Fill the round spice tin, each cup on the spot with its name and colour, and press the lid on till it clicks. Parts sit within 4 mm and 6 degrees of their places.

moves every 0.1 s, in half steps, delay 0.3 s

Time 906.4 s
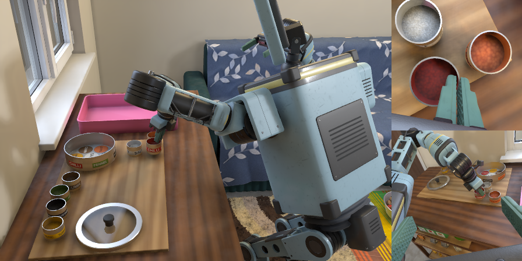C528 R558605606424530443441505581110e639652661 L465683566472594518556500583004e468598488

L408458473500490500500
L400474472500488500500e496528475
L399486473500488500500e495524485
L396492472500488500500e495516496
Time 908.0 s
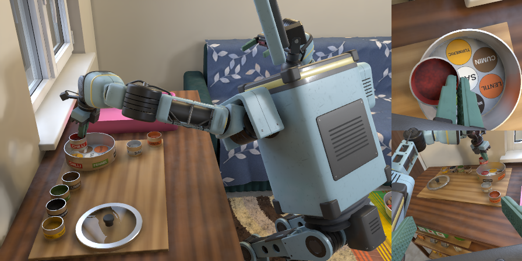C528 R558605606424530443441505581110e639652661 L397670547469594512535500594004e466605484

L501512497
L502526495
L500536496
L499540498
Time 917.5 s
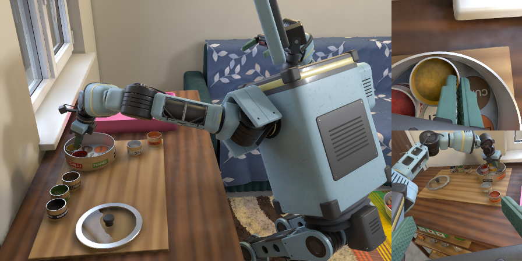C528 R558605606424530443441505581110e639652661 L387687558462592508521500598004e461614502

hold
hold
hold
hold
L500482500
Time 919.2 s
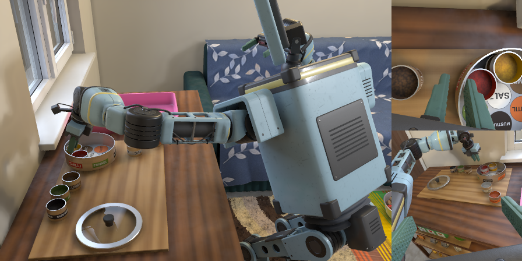C528 R558605606424530443441505581110e639652661 L395673522462592504510500599020e469622464

L503538487
L499520498
hold
hold
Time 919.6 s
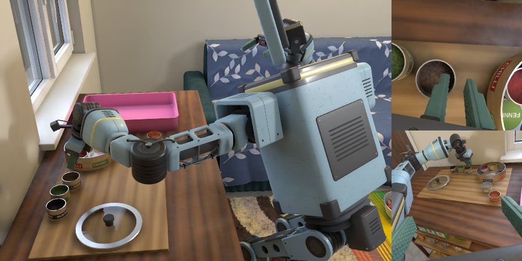C528 R558605606424530443441505581110e639652661 L397681513463593503507499600020e472635457

hold
L502512499
L502526499
L502528499
L500522500
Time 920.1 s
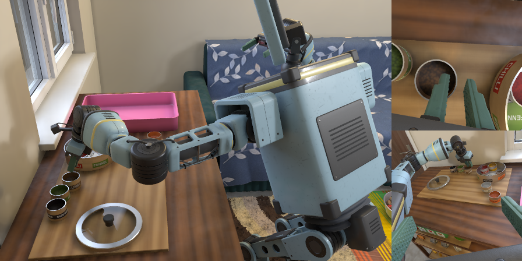C528 R558605606424530443441505581110e639652661 L397683513462593503507500600020e472636457

L500514500
L500508500
hold
hold
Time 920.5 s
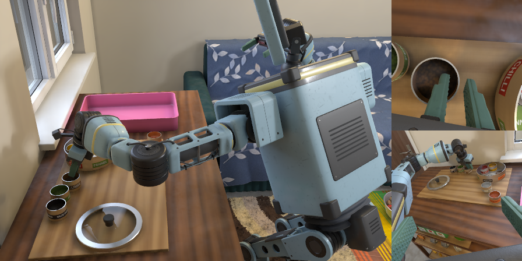C528 R558605606424530443441505581110e639652661 L398688513463593503507500600020e472637457

L500500500500500500480
hold
hold
hold
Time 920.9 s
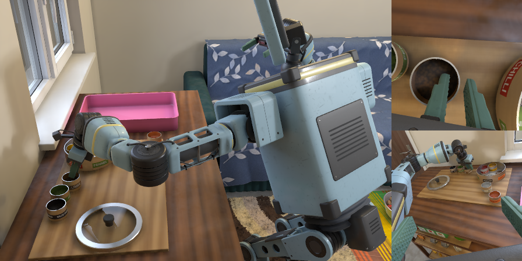C528 R558605606424530443441505581110e639652661 L398689513462593503507500600020e472637457

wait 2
L500484500
L500464504
L499440516501502502500
L501426529498506501500
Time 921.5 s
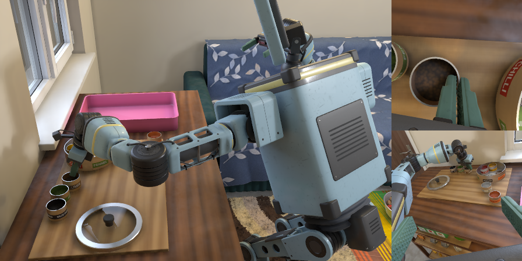C528 R558605606424530443441505581110e639652661 L398689513462593503507500600004e472637457

L501428547500516500500
L501440563500528500500
L500460574500534500500
L499472581500534500500
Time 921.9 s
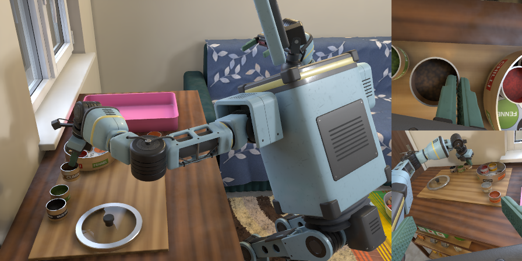C528 R558605606424530443441505581110e639652661 L397677516462592503509500600004e471632459

L498484584500534500500
L499490586500536500500
L501496585501536502500
L501498585503534501500
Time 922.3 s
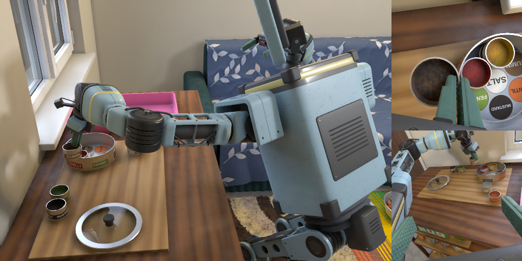C528 R558605606424530443441505581110e639652661 L397668531464593511531500595004e468616468

L501500585502534499500e485490564
L501502585500534500500e486496565
L502510582500532500500
L501516573501526502500
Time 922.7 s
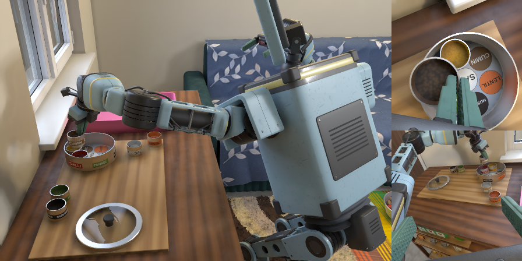C528 R558605606424530443441505581110e639652661 L397667549468593520554500584004e466608481

L500522549501516502500
L499522525
L499514507
L501504502500500500500
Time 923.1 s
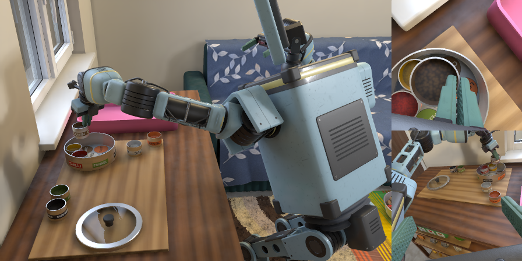C528 R558605606424530443441505581110e639652661 L397669567474593527572500569004e463608495

hold
hold
L500510500
L500522500
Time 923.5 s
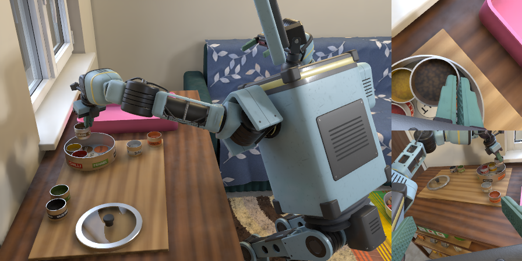C528 R558605606424530443441505581110e639652661 L397672570474593528574500567004e462609498

L500536500
L499544498
L500548500
L500546500
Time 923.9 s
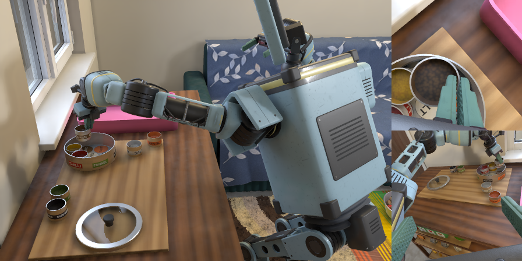C528 R558605606424530443441505581110e639652661 L397675570474593528574500567004e462610499

L500534500
L500522500
L500512500
L500508500500500500510
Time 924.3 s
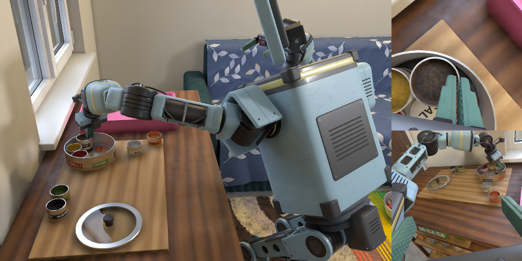C528 R558605606424530443441505581110e639652661 L397685570474593528574500567004e461613500

L500504500500500500507
hold
hold
hold
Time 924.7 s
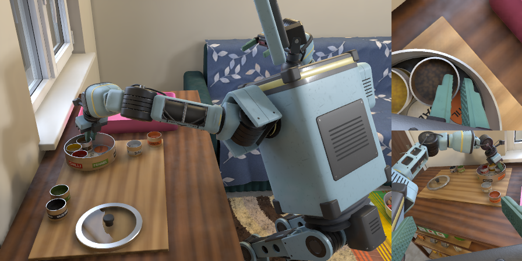C528 R558605606424530443441505581110e639652661 L397687570474593528574500567014e461614500

hold
L500482500
L499464498
L499444485500498500500
L499434462500494500503e508482458
L496446435500484500500e510490436
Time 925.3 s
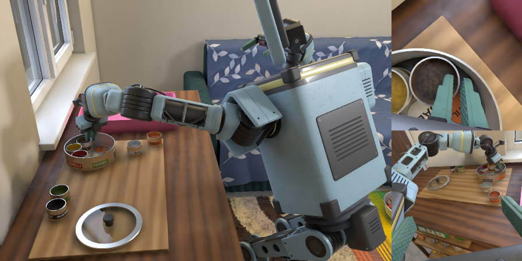C528 R558605606424530443441506581110e639652661 L397686570474593528574500567011e461614500

L493468412500474500500
L493486398499468498500
L493494398499466498500
L493498398499464498500
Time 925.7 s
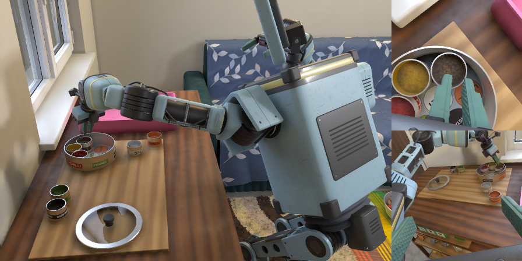C528 R558605607424530443441506581110e639652661 L397674562473592527570500571014e463610492

L493500398499464498504
L494500395499464498500
L494500395499464498500
L495500397497466499500
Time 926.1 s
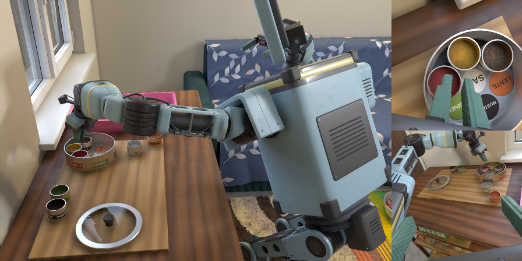C528 R558605606424530443441505581110e639652661 L395672541468593519550500586014e466613475

L494502395497466499500
L494504395500464500500
L494510400500464500503e518586477
L495528415497470499500e520558481
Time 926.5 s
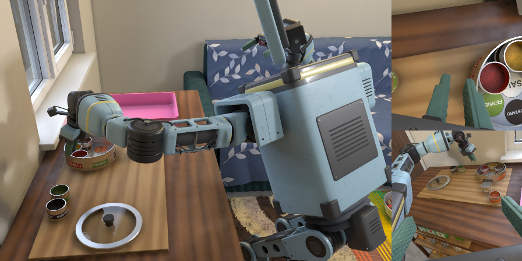C528 R558605606424530443441505581110e639652661 L394672519465593510526499597018e470625461

L497544437497478499500e514544488
L498546465497488499500
L498534487
L499520498
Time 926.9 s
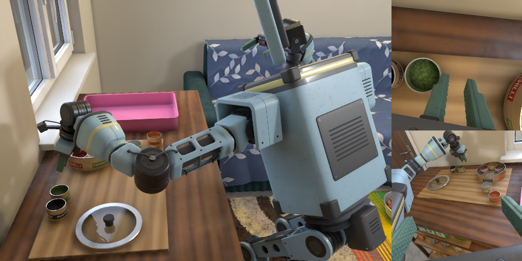C528 R558605606424530443441505581110e639652661 L393675499464593502502499600021e474643455

hold
hold
hold
L500512500500498500500
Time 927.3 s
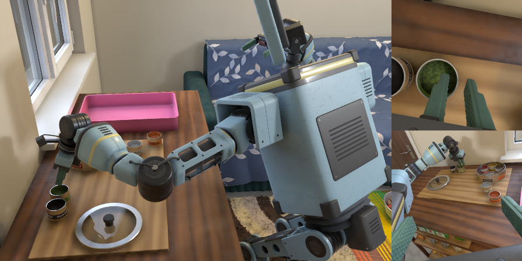C528 R558605606424530443441505581110e639652661 L393683495464593499497500600021e476648454

L500524500
L500528500
L500520500
L500514500
L501508502
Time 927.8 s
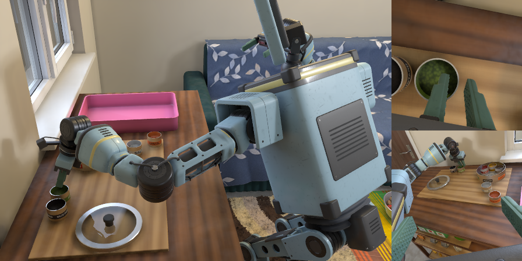C528 R558605606424530443441505581110e639652661 L393685494464593498496500600021e476649454

hold
hold
L500500500500500500479
hold
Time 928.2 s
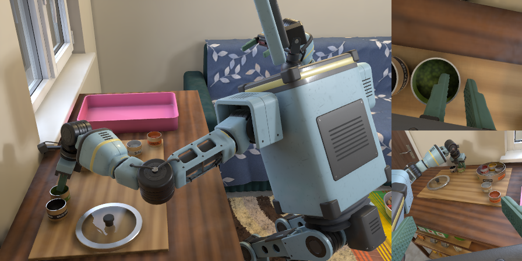C528 R558605606424530443441505581110e639652661 L393689495464593498496500600021e477650454

hold
hold
hold
hold
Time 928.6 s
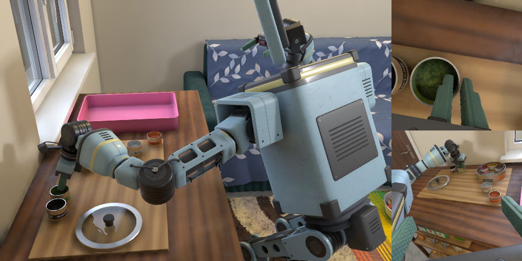C528 R558605606424530443441505581110e639652661 L393689495464593498496500600005e477650454

L500482500
L502464504
L505440515500502500500
L510426529
L518424549500506500500
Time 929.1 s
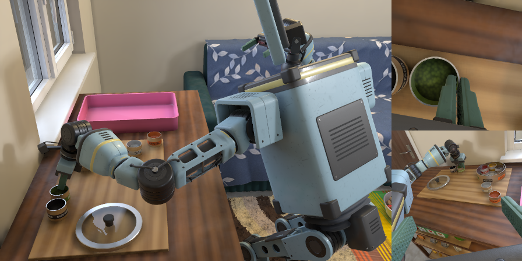C528 R558605606424530443441505581110e639652661 L393688495464593498496500600004e477650454

L524436569500512500500
L529456584500514500500
L531474592500514500500
L534488597500514500500
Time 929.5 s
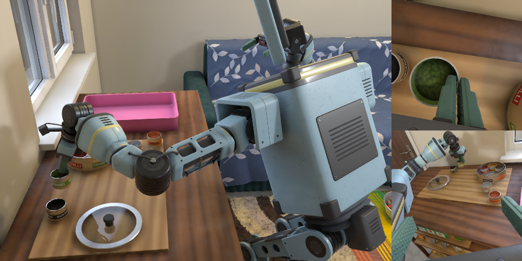C528 R558605606424530443441505581110e639652661 L395673501464593499498500600004e474642456

L535496599502514499500
L535500599502514499500
L534504597500514500500
L531510592500512500500e487450554
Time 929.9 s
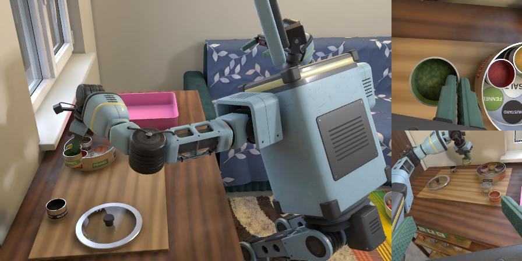C528 R558605606424530443441505581110e639652661 L402666520463593502508501600004e471627460

L527516580502510499500
L517522552502506499500
L508522525
L504516507
